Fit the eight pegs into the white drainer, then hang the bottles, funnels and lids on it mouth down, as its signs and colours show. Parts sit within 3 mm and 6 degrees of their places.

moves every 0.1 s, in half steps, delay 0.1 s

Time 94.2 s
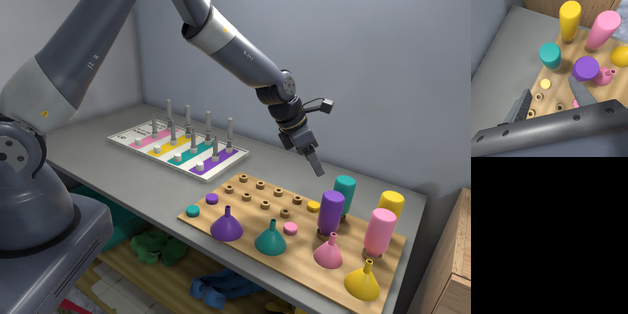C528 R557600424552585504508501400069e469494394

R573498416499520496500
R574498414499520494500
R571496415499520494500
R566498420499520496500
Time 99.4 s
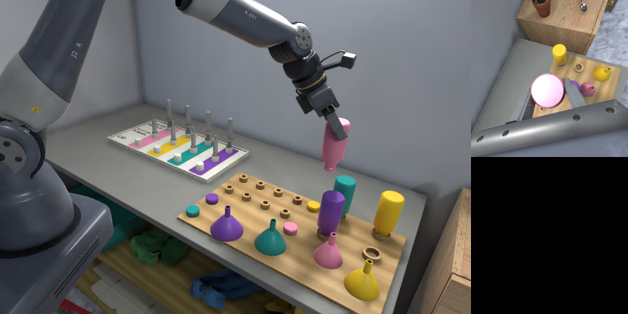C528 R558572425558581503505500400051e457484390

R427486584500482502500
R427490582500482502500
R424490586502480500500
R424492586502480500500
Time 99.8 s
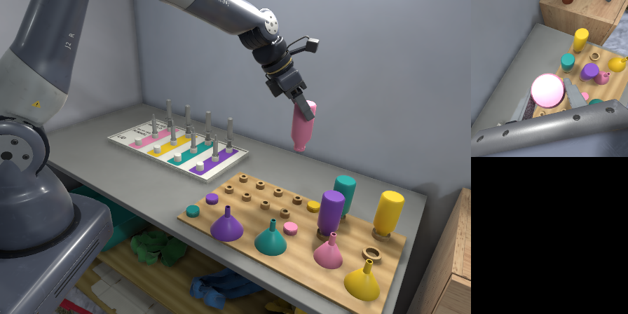C528 R545570441557582509517500401051e451481393

R425496584500482500500
R427500582500482500500
R425500584500480500500
R427500582502480500500
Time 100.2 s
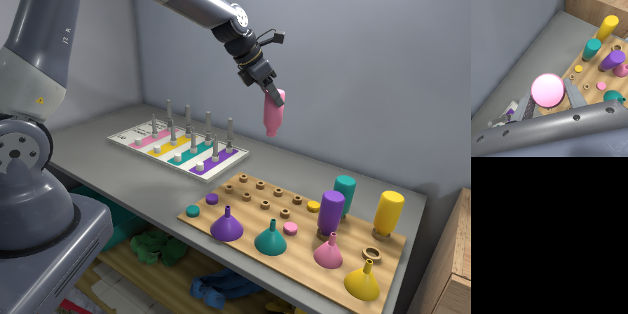C528 R528569460555582518531500405051e444480397

R425500584502482500500
R424502586500482500500
R425504584500480500500
R425504584502480500500
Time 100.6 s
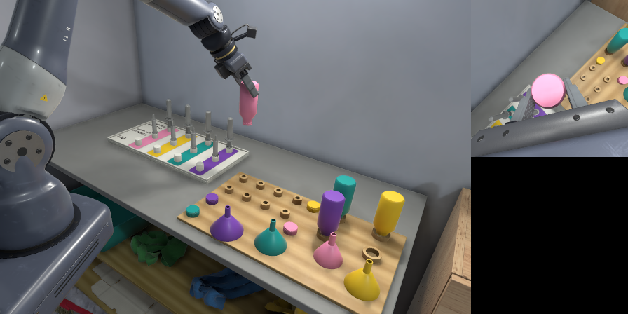C528 R512569478552581525544500410051e439481403

R425502584502482500500
R427502582500482502500
R425502584500480502500
R425502584502480500500
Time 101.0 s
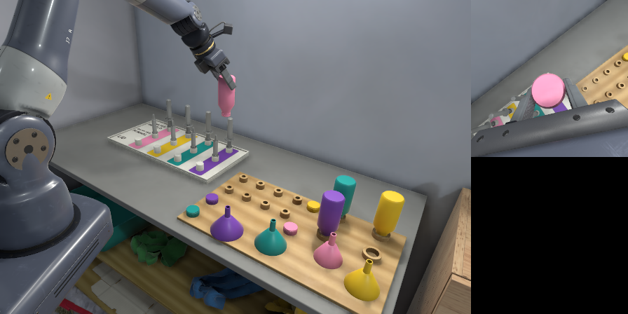C528 R495570497548582532556500417051e434483411

R425502582502480500500
R425502582500480500500
R425502582500482500500
R423502584502482500500
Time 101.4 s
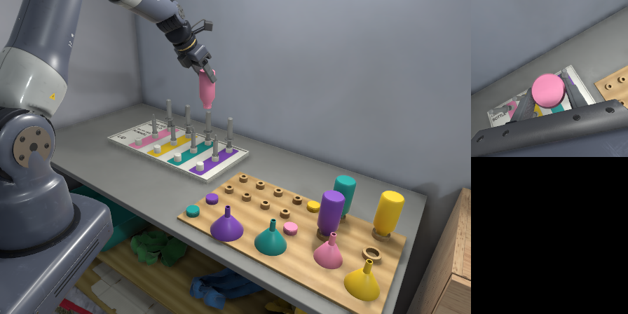C528 R479571515542582539568500426051e430488419

R425502582502482500500
R425502580500482500500
R425502582500480500500
R425502584502480500500
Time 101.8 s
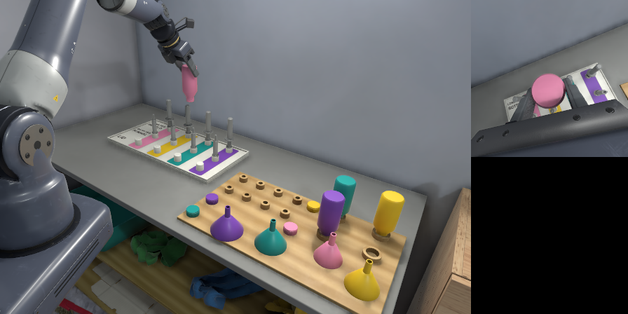C528 R462572534537582544577500436051e425496430

R428502579502482500500
R431504575502482500500
R436508568502484500500
R457518546500490500500
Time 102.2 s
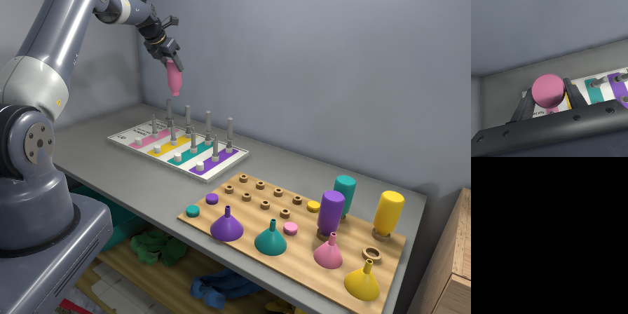C528 R446573552530582549585501448051e420508440

R476526526500494500500
R492516509
R498504500502498500500
hold
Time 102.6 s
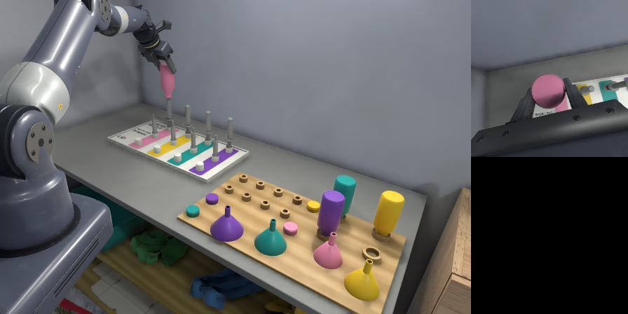C528 R439578559527582551588500452051e417516446

hold
R502498498
hold
R503510497
R501532496502500498500
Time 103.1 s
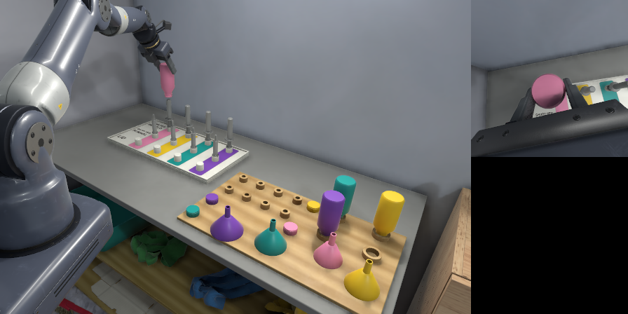C528 R439578559527582551588501453051e418516446

R501554496
R499564496
R500564498
R500560498
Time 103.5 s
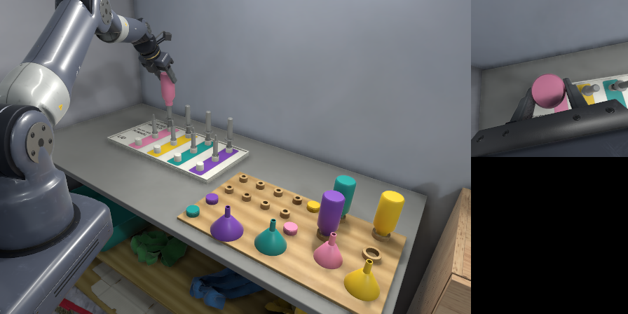C528 R439588559527581552588500453051e418518447

R500550498
R501536496
R500518498
hold
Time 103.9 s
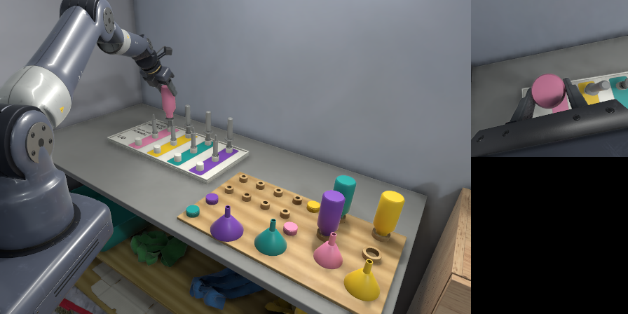C528 R439600559528581552588500453051e418523449

hold
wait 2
R503500497
hold
hold
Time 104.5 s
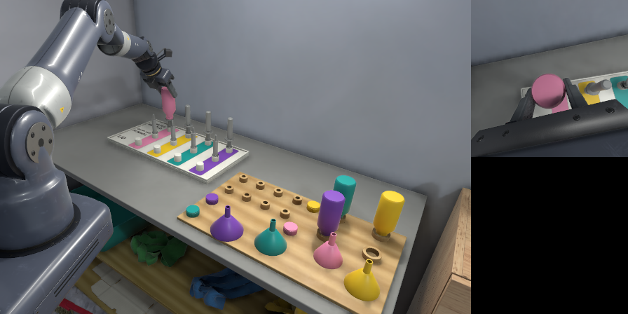C528 R439600559528581552588500453051e418523449

hold
R503500497500500500518
hold
hold
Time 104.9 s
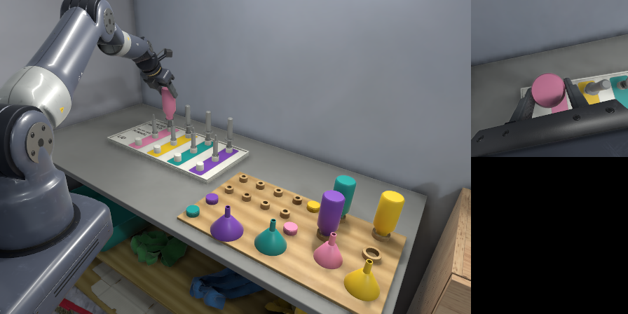C528 R440601558527581552588500453057e418523449

hold
hold
hold
hold
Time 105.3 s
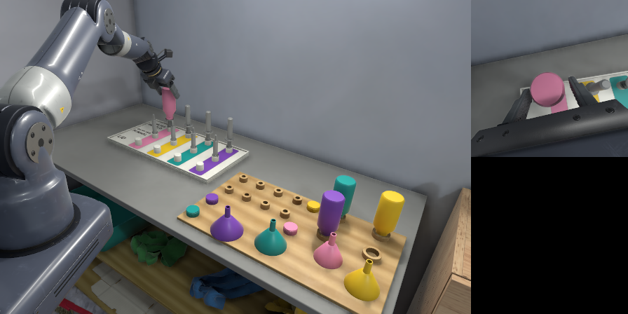C528 R440601558527581552588500453069e418523449

hold
hold
hold
hold
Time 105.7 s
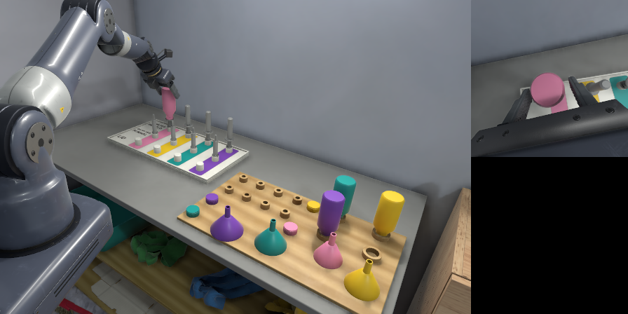C528 R440601558527581552588500453069e418523449

hold
hold
hold
hold
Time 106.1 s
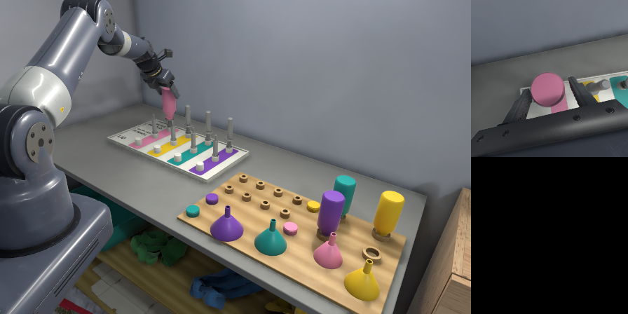C528 R440601558527581552588500453069e418523449

R500468498
R500440498
R503426497
R508430491500502500500
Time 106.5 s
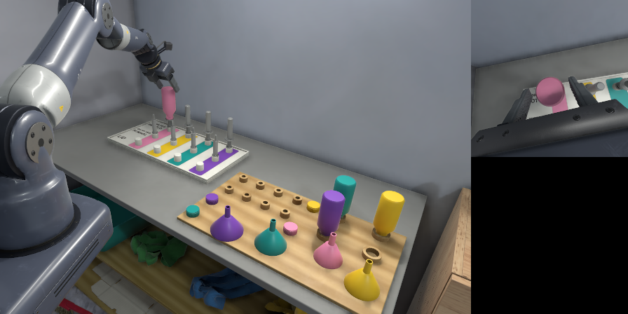C528 R440591558527581552588500453069e418519447

R525452477500506500500
R546482457500510500500
R566500439500514500500
R580504425500516500500
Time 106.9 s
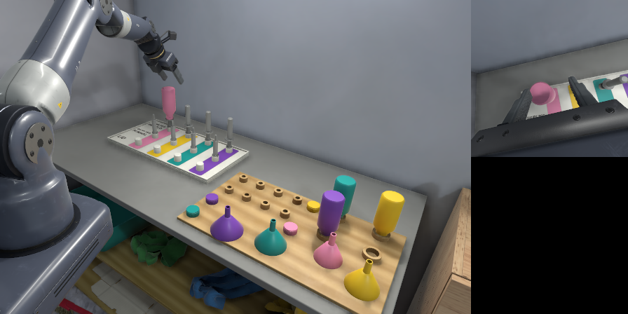C528 R447585552530581550585500448069e420512443

R585506420500518500500
R585506420500518500500
R584506422500518502500
R584506422500518502500
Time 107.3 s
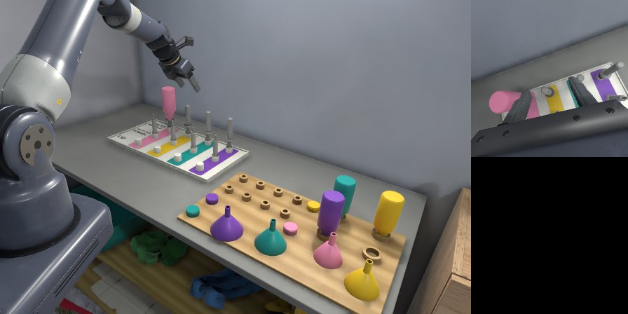C528 R465586535537581546578501437069e426502435

R585506420498518500500
R582506422498518500500
R582508422500518500500
R585506420500518500500
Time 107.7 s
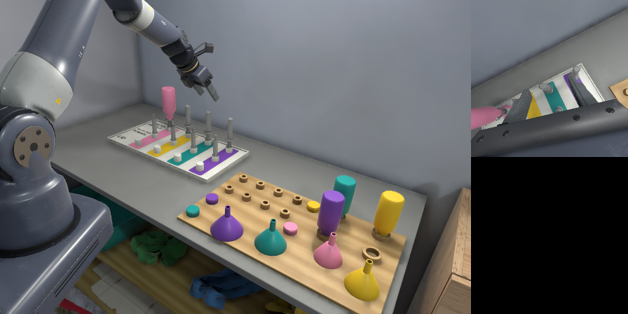C528 R483588519542581540569501427069e433497428

R585506420500518500500
R585506420498518500500
R583506420498518500500
R582506422500518500500
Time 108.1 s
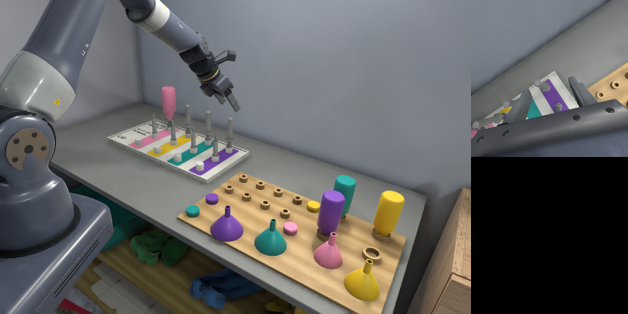C528 R502590502547582534558500419069e441494422

R583506420500518500500
R582506422500518500500
R583506420500520498500
R583508420498518500500
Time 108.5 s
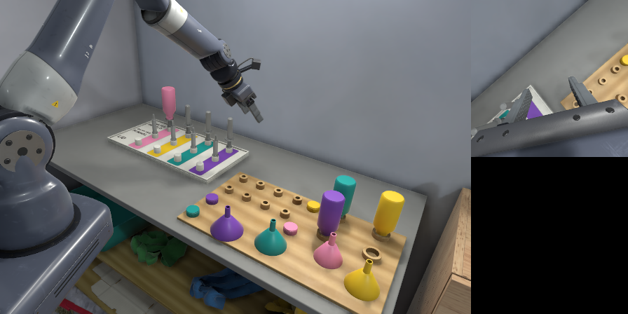C528 R520592485551582528547501412069e449493416

R580506421498518500500
R580506421500518500500
R583506420500518500500
R582506424500518498500
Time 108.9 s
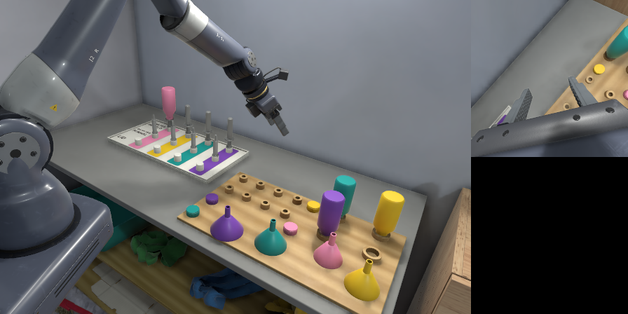C528 R538594467554582520534500406069e457494410

R580506421500518498500
R578506421500518500500
R580506421500518500500
R582506422498518500500
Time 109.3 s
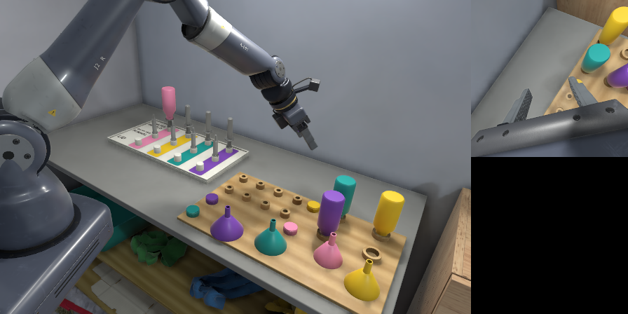C528 R556595450556582513521501402069e466497405

R580506423498518500500
R580506421500518500500
R578506421500518500500
R578506421500518498500
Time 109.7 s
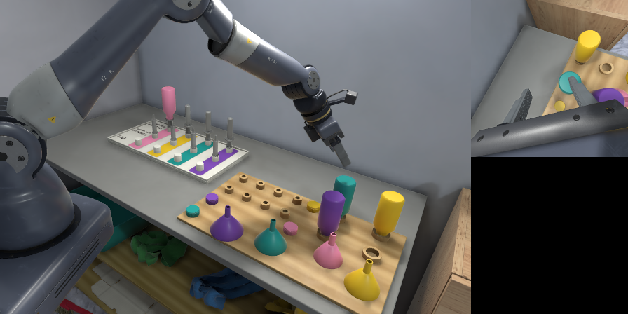C528 R575597433557582505507500400069e476504399

R578506423500518498500
R578506421498518500500
R573504426498518500500
R562506438500514500500
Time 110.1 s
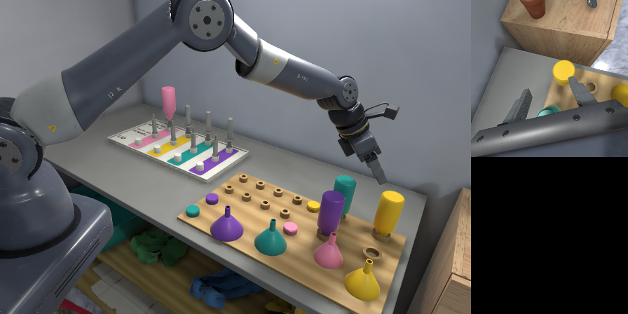C528 R592599416557582496494500400069e486513393

R539518459500510498500
R519528478
R506518493
R500504498
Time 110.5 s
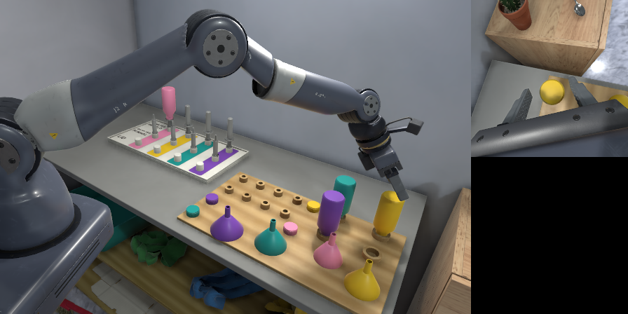C528 R600604409557582493488500401069e492523390

hold
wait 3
R496496501
hold
hold
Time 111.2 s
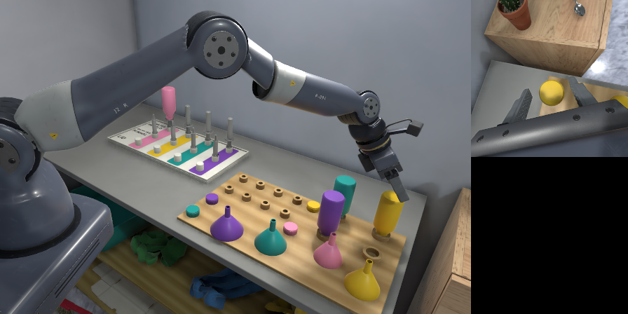C528 R600603409557582493488500401069e492523390

hold
R498516502
R497534503
R497542503
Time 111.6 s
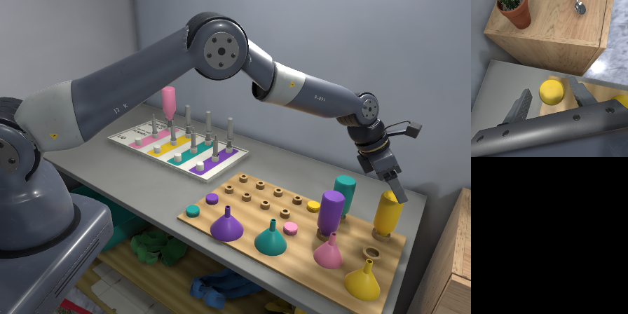C528 R600606409557582493488500401069e492524390

R498538502
R498530500
R498522500
R498512498
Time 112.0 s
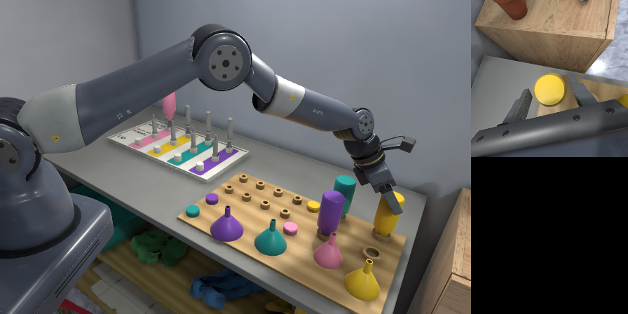C528 R600614410557582493488500401069e494529391

hold
hold
R498496500500500500480
hold
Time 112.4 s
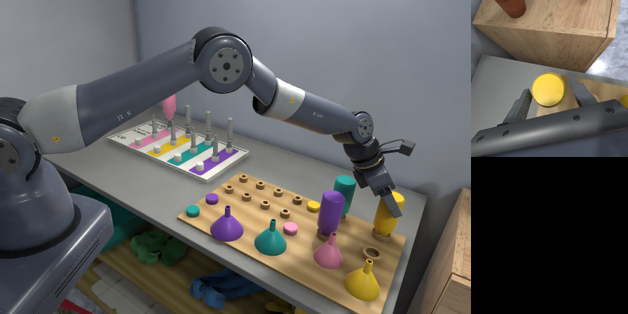C528 R600615409557582493488500401069e494530391

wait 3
R498498500
hold
hold
R498482500
